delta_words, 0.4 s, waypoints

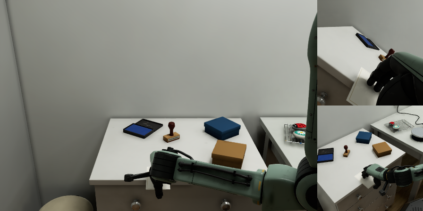R -3 624 871, 0 95 31, 0 -31 95, 65, tips 19 13 149, 27 99 150, 5 96 150, -16 99 145. Camera 630, 0 38 92, 100 1 0

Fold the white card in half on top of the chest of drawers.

R left 1 down 5 away 1 open 1t500501500i500500500m500503500r500499500
